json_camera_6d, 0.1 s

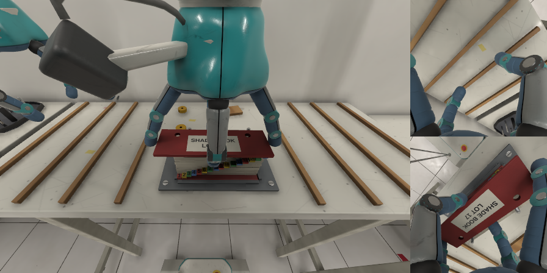R 10 5 177, 0 73 68, 0 -68 73, 42, tips 0 -28 123, 79 0 120, 0 27 123, -79 0 120. L -248 -58 225, 0 73 68, 0 68 -73, 57, tips 0 35 124, 96 0 109, 0 -35 123, -96 0 109. Base. Head 0 43. Camera 234, 0 -73 -68
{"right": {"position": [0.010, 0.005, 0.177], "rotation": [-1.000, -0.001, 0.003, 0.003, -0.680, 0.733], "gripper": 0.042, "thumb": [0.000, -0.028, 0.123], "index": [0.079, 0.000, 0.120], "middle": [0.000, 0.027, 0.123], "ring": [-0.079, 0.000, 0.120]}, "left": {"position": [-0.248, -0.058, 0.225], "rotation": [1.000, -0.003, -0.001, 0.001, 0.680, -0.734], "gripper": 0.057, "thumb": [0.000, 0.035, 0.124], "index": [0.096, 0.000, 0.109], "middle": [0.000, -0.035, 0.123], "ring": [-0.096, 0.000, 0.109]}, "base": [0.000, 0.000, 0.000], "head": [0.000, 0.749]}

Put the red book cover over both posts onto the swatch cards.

{"right": {"position": [0.013, -0.002, 0.185], "rotation": [-1.000, -0.007, 0.010, 0.011, -0.680, 0.733], "gripper": 0.027, "thumb": [0.000, -0.021, 0.121], "index": [0.080, 0.000, 0.120], "middle": [0.000, 0.019, 0.121], "ring": [-0.079, 0.000, 0.120]}, "left": {"position": [-0.248, -0.058, 0.225], "rotation": [1.000, -0.003, -0.001, 0.001, 0.679, -0.734], "gripper": 0.057, "thumb": [0.000, 0.036, 0.123], "index": [0.096, 0.000, 0.109], "middle": [0.000, -0.035, 0.123], "ring": [-0.096, 0.000, 0.109]}, "base": [0.000, 0.000, 0.000], "head": [0.001, 0.749]}
